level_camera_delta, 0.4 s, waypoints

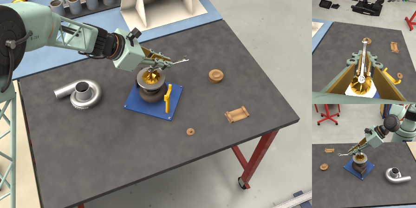R 20 932 840, 69 66 30, 38 3 -93, 12. Base. Camera 1123, -1 82 57, 100 2 0

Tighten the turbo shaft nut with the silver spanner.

R501500496500507500488 B500500500
